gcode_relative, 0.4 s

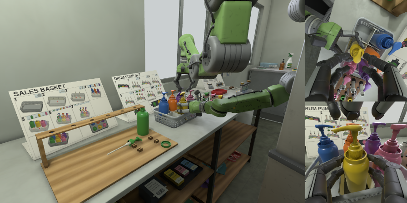R 501 27 937, 95 17 -25, 17 -99 0, 47, tips 19 -31 146, 18 31 146, -18 35 146, -18 -35 146. L 498 27 1045, 0 0 -100, 73 68 0, 31, tips 18 24 147, 18 -23 147, -18 -24 147, -18 24 147. Base. Camera -284 589 1276, 86 -40 -31, -42 -91 0

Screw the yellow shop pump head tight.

T1 G91 G1 X0.0 Y0.0 Z0.0 A0.0 B0.0 C0.0 S31.5
T2 G91 G1 X0.1 Y-0.3 Z0.4 A0.0 B-0.2 C44.8 S31.1
